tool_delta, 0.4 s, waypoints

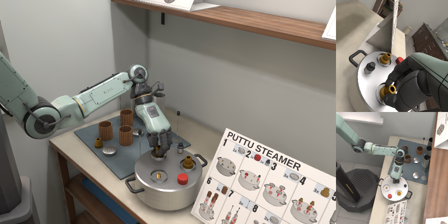R -13 616 838, 0 100 -1, 56 0 -83, 16, tips 19 39 148, 31 74 150, 8 74 150, -14 52 67. Base. Camera 752, 2 49 87, 100 -3 0

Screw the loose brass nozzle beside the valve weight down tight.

R500500500500500465504t500497499i500504499m500503499r500500500 B500500500
